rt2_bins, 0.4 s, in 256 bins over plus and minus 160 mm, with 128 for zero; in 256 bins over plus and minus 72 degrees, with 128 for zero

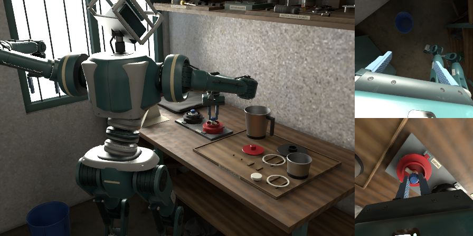R 480 -288 87, 0 0 -100, -24 97 0, 24. L 195 476 285, -1 0 -100, 17 -99 0, 110. Base. Camera -1211 -536 779, 90 23 -38, 24 -97 -3

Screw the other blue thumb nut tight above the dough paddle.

0 128 128 125 128 128 100 254 128 128 128 128 128 128 0 128 128 128
